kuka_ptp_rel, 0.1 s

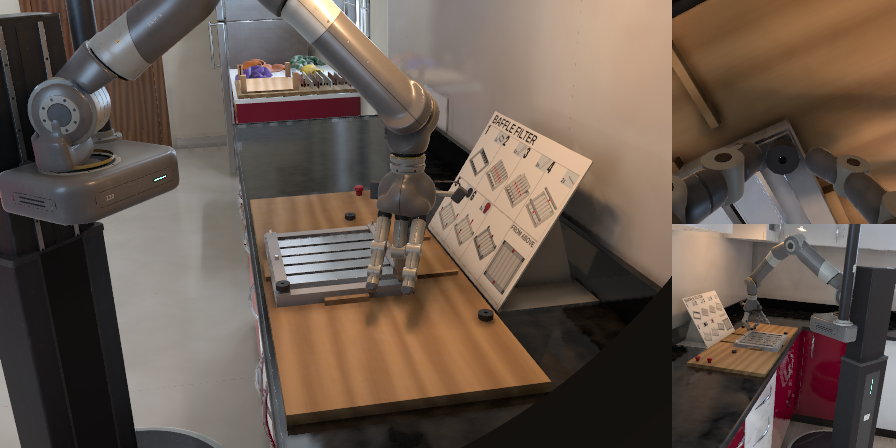R joints -33 47 -17 89 0 55 74, 635 205 71, 1 -4 -100, 21 -98 4, 31, tips 0 -28 176, 30 124 157, 0 26 178, -30 121 160. Torso joints 814. Base. Camera 1110 -828 586, -48 80 -36, 86 50 -3

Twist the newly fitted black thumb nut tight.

PTP_REL {A1 2.11, A2 -0.52, A3 3.07, A4 0.42, A5 -2.68, A6 -1.06, A7 -10.25}
SET_ring({ring_x 0.0, ring_y 1.0, ring_z -0.5})
